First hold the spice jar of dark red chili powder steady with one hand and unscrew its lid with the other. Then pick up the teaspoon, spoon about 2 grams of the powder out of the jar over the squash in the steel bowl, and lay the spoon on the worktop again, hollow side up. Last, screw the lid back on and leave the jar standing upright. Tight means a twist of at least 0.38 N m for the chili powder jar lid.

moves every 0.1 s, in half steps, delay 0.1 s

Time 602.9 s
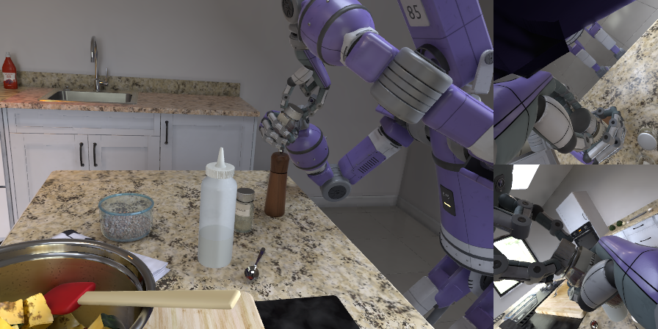C517 R528550465526525407411469467000t515540621i522551622m504545620r488549618e578603547 L531534474458588521410463478041t520481624i523424626m505428626r490458556e567512410

Lt497504500i501498500m501496500r500502506
Lt498501500i501503500r500501505
Li500503500r500500504
hold
hold
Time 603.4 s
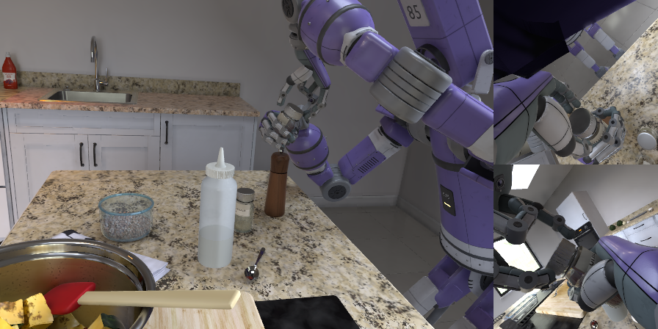C517 R528550465526525407411469466000t515540621i522551622m504545620r488549618e578603547 L531534474458588521410463478055t516488624i524418626m506419626r490460565e567512410

L501502496
L501504491503500501500
hold
hold
L500500500
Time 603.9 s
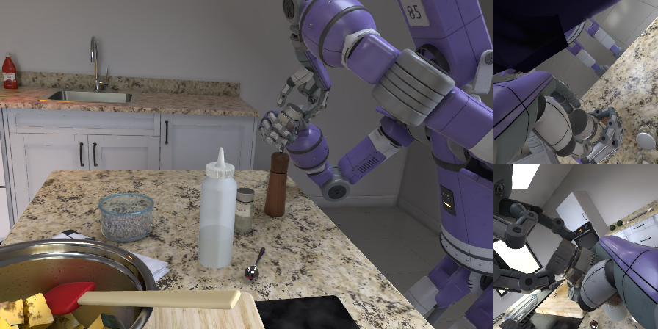C517 R528550465526525407411469466000t515540621i522551622m504545620r488549618e578603547 L531535473458588522410462478055t515488624i524419626m506419626r490460566e567513408

hold
Lt500497500i500503500m500503500
Lt500495500i500505500m500505500
Li500505500m500506500
Lt499495500i500505500m500506500
Lt499496500i500505500m500506500
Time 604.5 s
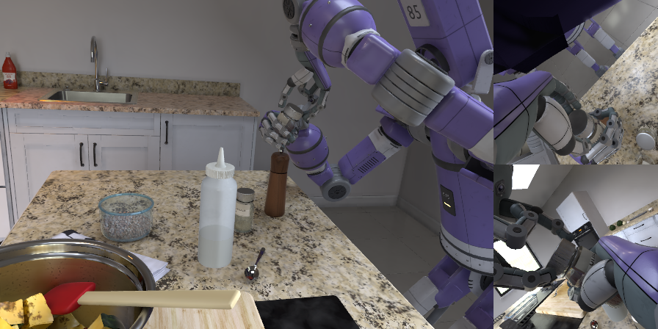C517 R528550465526525407411469466000t515540621i522551622m504545620r488549618e578603547 L531535473458588522410462478046t516485624i524423626m506423626r490460566e567513408

Lt500496500i500506500m500506500
Lt500496500i500506500m500506500
Lt500496500i500506500m500500499
Lt500494499i500504499m500505498
Lt502477494i498512497m500513495r500499498
Lt503468490i498516495m500517494r500500497
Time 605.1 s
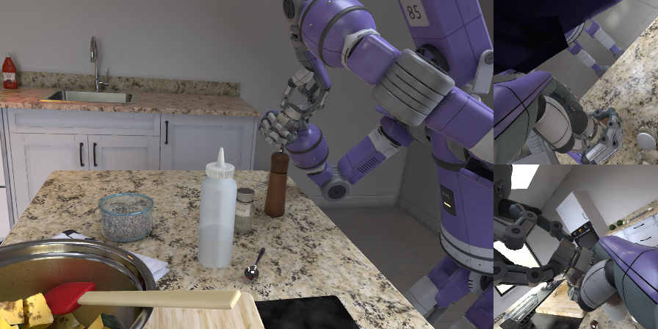C517 R528550465527525407411469466000t515540621i522552622m504545620r488549618e578603547 L531535473458588522410463478036t515480624i524429626m506429625r490460566e567513408

Li498516495
Lt503469490i498518495m499517494r500500497
Lr500500497
hold
Lr500500497
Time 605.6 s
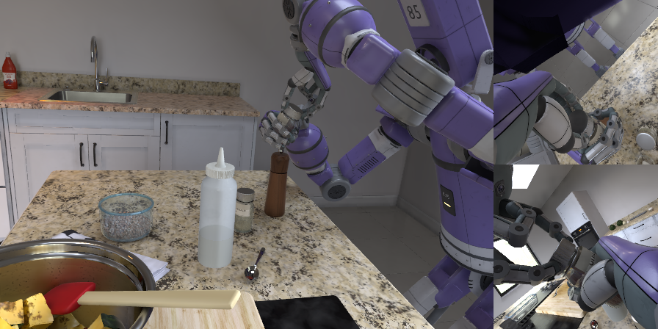C517 R528550465526525407411469466000t515540621i522552622m504545620r488549618e578603547 L531535473458588522410463478033t515478624i524430625m505430625r490460561e567513408

L500500500
Rt502522490i499493497r500499500
Rt501508497i500498499m500500499 Lr500499498
Rt500499500i500501500m500501500r500501500
Rt500499500i500501500m500502500r500501500
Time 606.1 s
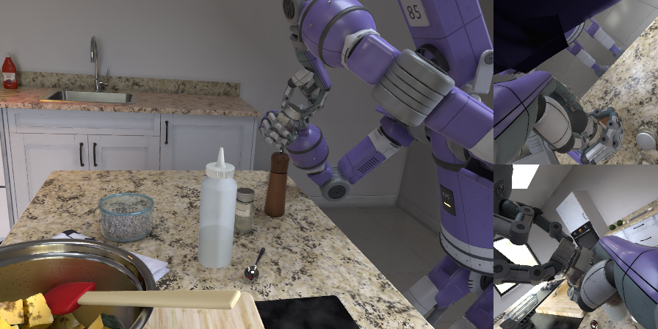C517 R528550465526525407411469466000t515539621i522553622m504545620r488550618e578603547 L531535473458588522410463478033t515478624i524430625m505430625r490459558e567513408

Rt499499500i500501500m500502501r500502500 Lr500499499
Ri500502500m500503501r500503500
Rt500495500i500506501m499509501r500509501
Rt500485502i500517502m499521503r500517502 Lt502469490r499499499
Rt500475502i500527502m500526503r500521503
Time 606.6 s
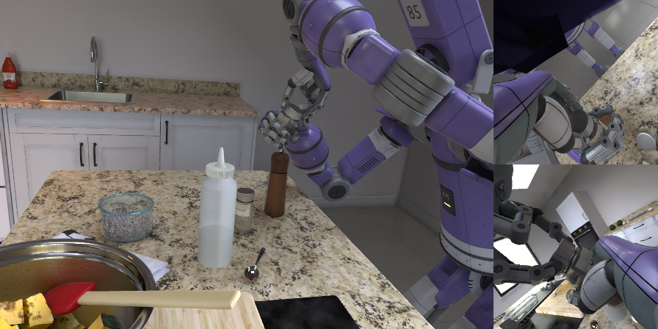C517 R528550465526525407411469466006t515534622i522558623m504552621r488556619e578603547 L531535473458588522410463478033t516478624i524430625m505430625r490458556e567513408

Rt500476502i499527501m500527503r499522502
Rt500486501i499514501
Rt500496501i499503501r499510500
Rm500503501
hold
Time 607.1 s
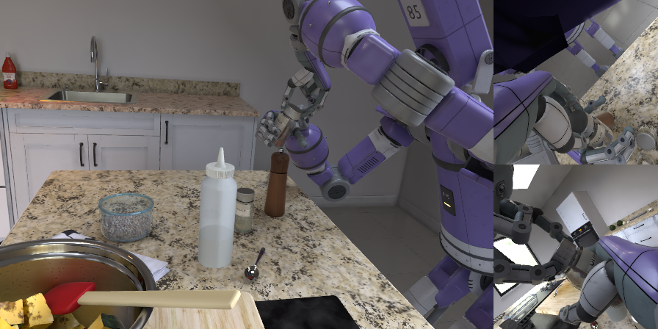C517 R528550465526525407411469466059t515509624i521584625m504582625r487582621e578603547 L531535473458588522410463478033t515478624i524430625m505430625r489457556e567513408

hold
Rm500501500
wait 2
R496496514t500494500i500506500m500506500r500506500
R493492528t500492500i500509500m500508500r500509500
R487488542
R485486549
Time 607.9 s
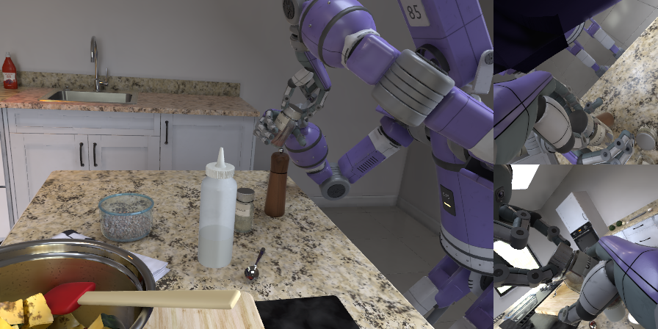C517 R527549468526525407411469466067t515506625i521588626m504588626r487588621e577602549 L531535473458588522410463478033t515478624i524430625m505430625r489457556e567513408

R484486552 Lt501469490m501515495
R486486551
R485486549
R486486551e496490518
R487490542
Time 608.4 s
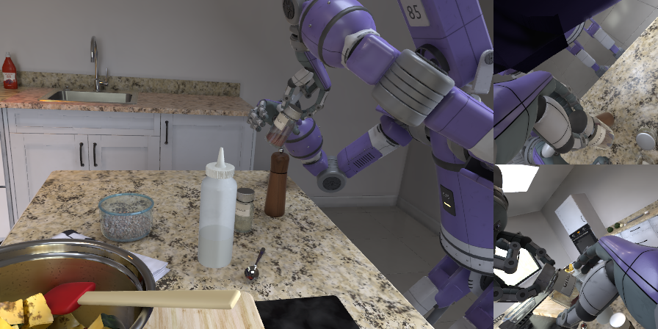C517 R524546481526525407411469467075t515502625i521592626m504591625r487592621e577599557 L531535473458588522410463478033t514478624i525430625m507430626r489457556e567513408

R491492530
R495494516
hold
R500500500 Lt504469490i497517495m499517494
hold
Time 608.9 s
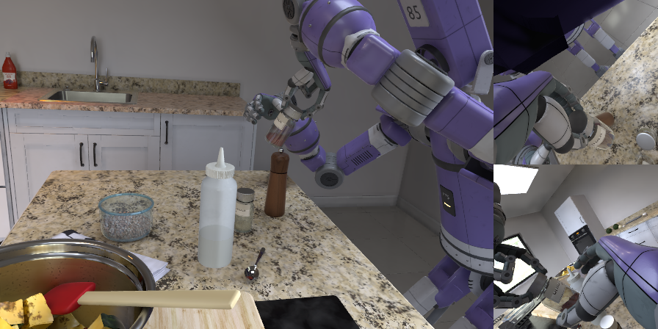C517 R522544488526525407411469466075t515502625i521592626m504591625r487592621e576597559 L531535473458588522410463478033t513478624i525430625m507429626r489457556e567513408

L501500497
L501504491501494497500
L504508482502486495500
L505514466504474494500t505469490
L508518455506464492500
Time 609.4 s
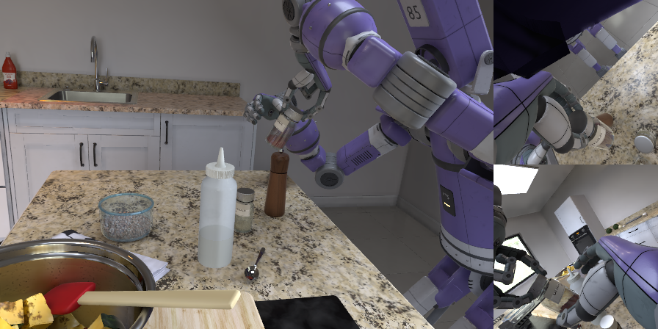C517 R522544488526525407411469466075t515502625i521592626m504591625r487592621e576597559 L532536471458589521411464473033t514478624i524430625m506430626r489457556e568514406

L511522446507458489500
L513526439508452487500t504467488i497519494
L513528439508450487500
L513528439508450487500t504463486i497521494m500519493
L512526443508450487500t504459483i497523492m500521491
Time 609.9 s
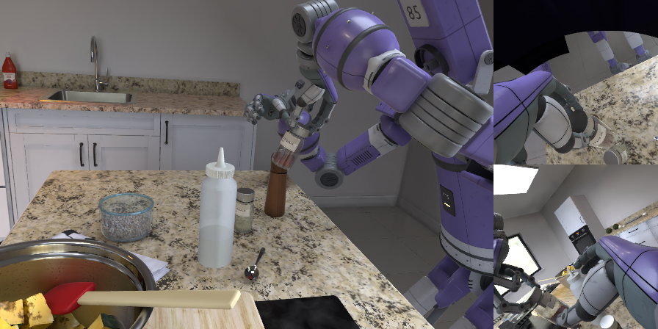C517 R522544488526525407411469466075t515502625i521592626m504591625r487592621e576597559 L534542457461592510425475438033t516478624i524430625m506430626r489457556e575521389

L513526445508450487500t505457482i497524492m499522491e548518443
L515526451506452487500e550512449
L515522457507458489500e547512457
L512518466506466492500
L510514473504472492500
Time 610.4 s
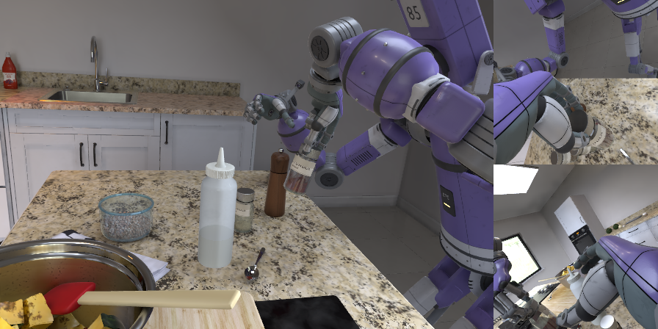C517 R522544488526525407411469466075t515502625i521592626m504591625r487592621e576597559 L538549443470595501457487411032t516478624i525431625m505431626r489457556e587526374

L508516474504472492500t504460484i496522493m500520492
L511518471506466492500t503467489i497518495m501516494
L516522465507460489500t503469489m501515494
L519524462506454487500
L519526464508450487500t503464487i497520494m500518493
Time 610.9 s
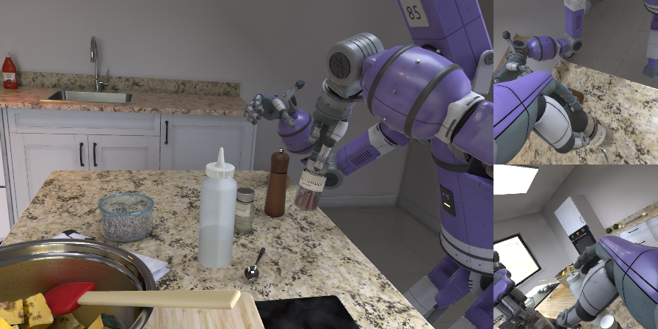C517 R522544488526525407411469466075t515502625i521592626m504591625r487592621e576597559 L541554434478597497486494401033t516478624i524430626m506430626r489457556e597530367

L520528466508450487500t504461484i497522492m499520492e560512471
L523528467508450487500t504457482i497524492m499522491e557510476
L523526469506450487500e559512480
L521528470506452487500e556512483
L516532471507454489500
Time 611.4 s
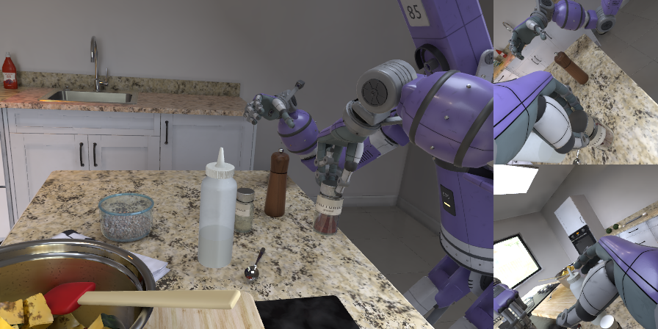C517 R522544488526525407411469466075t515502625i521592626m504591625r487592621e576597559 L547562425491600497531499405032t515478624i525431625m506430626r489457556e612533360

L504544475507460489500
L491558480506470492500t505460484i496521493m499519492
L477562487502484495500t505461485i496520493
L470560493t504468489i496517495m500515494
L478546497
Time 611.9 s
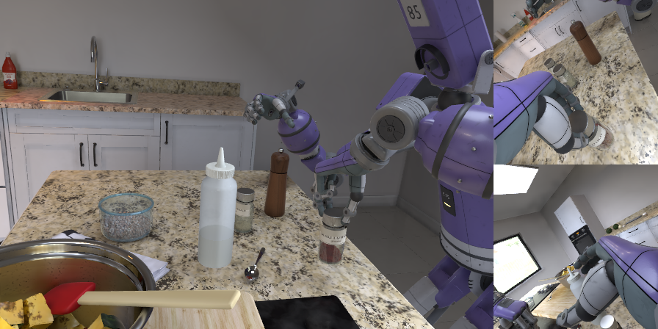C517 R522544488526525407411469466075t515502625i521592626m504591625r487592621e576597559 L547575419501600500559500419032t514478624i524431625m506430626r489457556e620537357

L490536497
L498518501t504468489
L500504500
hold
hold
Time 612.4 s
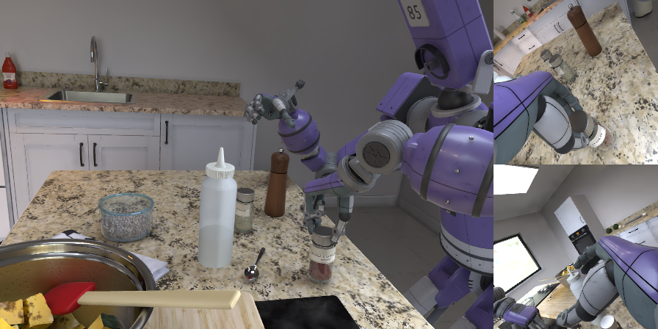C517 R522544488526525407411469466075t515502625i521592626m504591625r487592621e576597559 L544583419500600500559500419033t515478624i524430626m507430626r489457556e618539358

hold
hold
hold
hold
L500500500
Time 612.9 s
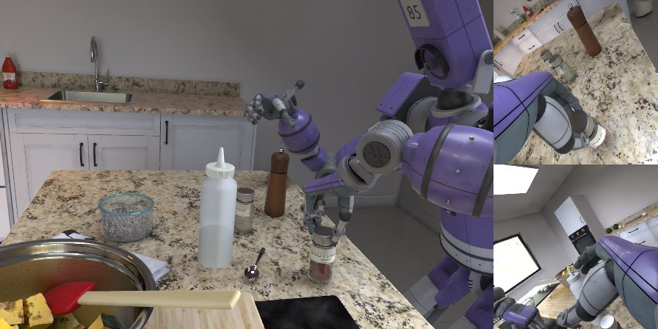C517 R522544488526525407411469466075t515502625i521592626m504591625r487592621e576597559 L544583419500600500559500419033t515478624i523430626m507430626r489457556e618539358

L500504500
L500508500
L500510500
L500510500
L500510500
L500500500t504466488i498518494m499516494
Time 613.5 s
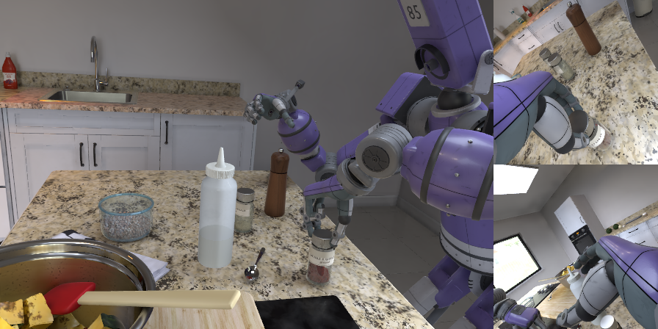C517 R522544488526525407411469466075t515502625i521592626m504591625r487592621e576597559 L544584419500600500559500419033t515479624i523431626m507430625r489457556e618540358

Lt504464487i498519494m499517494
hold
hold
hold
hold
Lt503472492i498514496m500513496
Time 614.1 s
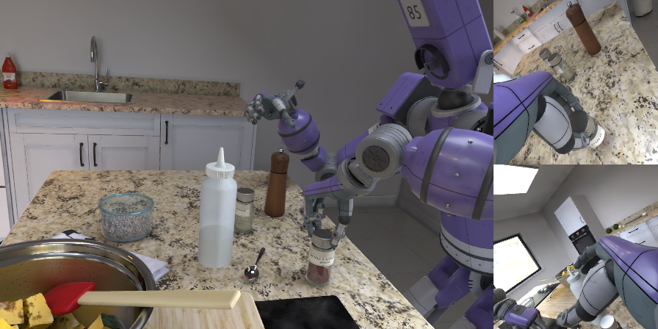C517 R522544488526525407411469466075t515502625i521592626m504591625r487592621e576597559 L544584419500600500559500419033t516479624i524431626m506430626r489457556e618540358

Lt501490498i499505499m500504499
Lt500501500i500499500m500499500
Lt500501500i500499500m500499500
Lt500501500i500498500m500498500
Lt500501500i500498500m500498500
Lt500504500i500494500m500494500r500501502
Lt500509500i499490500m500489500r500501505
Lt500511500i499488500m500487500r501503506
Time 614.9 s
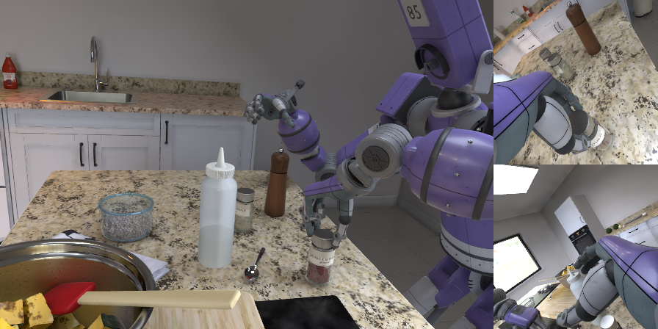C517 R522544488526525407411469466075t515502625i521592626m504591625r487592621e576597559 L544584419500600500559500419040t516482624i525427626m506427626r489457556e618540358

Lt500508500m500491500r501502507
Lt500503500
Lr500500504
hold
hold
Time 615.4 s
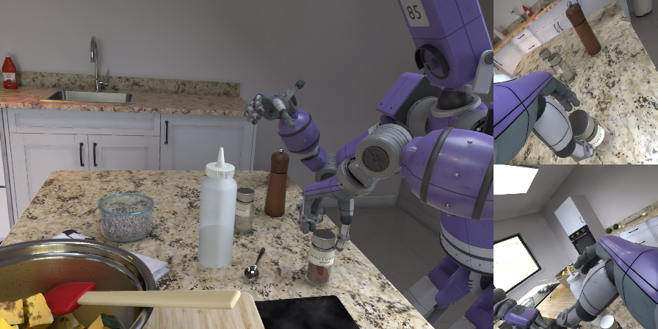C517 R522544488526525407411469466075t515502625i521592626m504591625r487592621e576597559 L544584419500600500559500419062t515492624i524415626m506414626r490460565e618540358

hold
R501496510t500493500i500506500m500507500r500507500 L500482500
R505490520t500492500i500507500m500508500 L500466500
R505486528 L502454499
R505484532 L504448499t500503500i500497500m500497500
R505484534 L507438496t500508500i500491500m500492500
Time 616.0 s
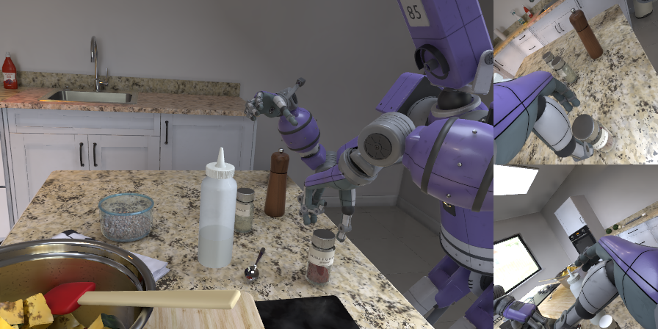C517 R522542492526525407411469467089t515495625i521599626m504599626r487599621e576596561 L544578419500600500559500419062t515492624i524415626m506414626r490460566e618539358

R505484534 L512432492t500511500i500489500m500489500
R508484535 L515426489
R507484533 L515428489
R505486528 L514440491500500500500
R503488522 L508456493
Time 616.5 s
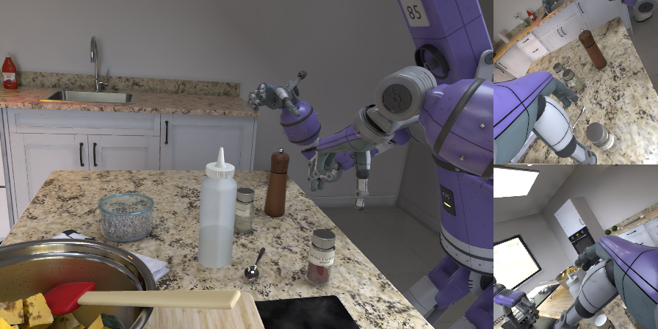C517 R524538501526525407411469467090t515494625i521599626m504599625r487599621e577594566 L547560417500600500559500419084t515503624i524404626m506403626r490460566e619535358

L503478497
L502492499
hold
R500500500
hold
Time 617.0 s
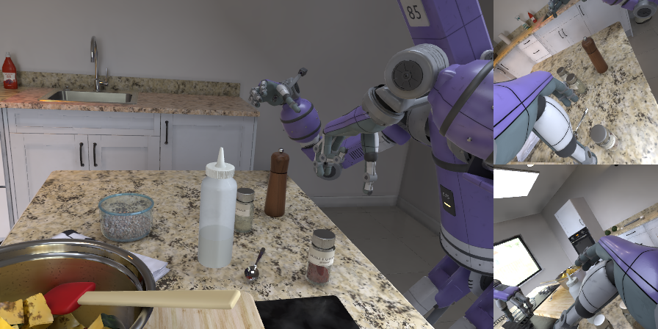C517 R525536504526525407411469466090t515494625i521599626m504599625r487599621e577593568 L549554416500600500559500419085t515503624i524404626m506403626r490460566e619533358

hold
hold
hold
hold
hold
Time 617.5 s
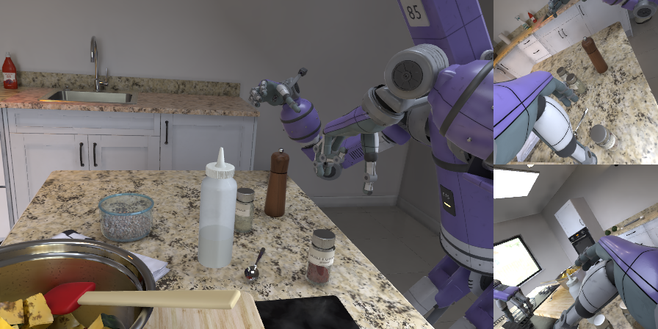C517 R525536504526525407411469466090t515494625i521599626m504599625r487599621e577593568 L549554416500600500559500419085t515503624i524404626m506403626r490460566e619533358

hold
